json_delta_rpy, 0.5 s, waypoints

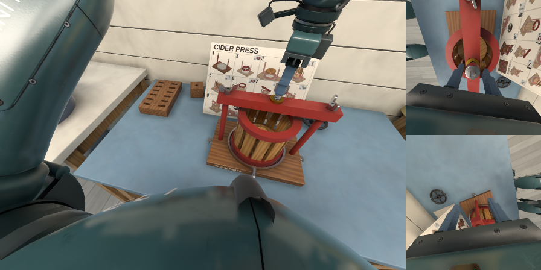R 441 -357 1037, 0 1 -100, -98 19 0, 64. L 478 -94 1009, 2 0 -100, 96 -27 2, 43. Base. Head 14 51. Camera 103 19 1219, 61 16 -77, 25 -97 0

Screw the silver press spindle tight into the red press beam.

{"right": {"position": {"x": 0.0, "y": -0.1, "z": 0.0}}, "left": {"position": {"x": -0.1, "y": -0.5, "z": -0.1}, "rotation": {"roll": 0.1, "pitch": 0.2, "yaw": -1.0}, "grip": 0.00}, "base": {"forward": -0.1, "left": 0.1, "turn_left": 0.0}, "head": {"pan": -0.1, "tilt": 0.0}}
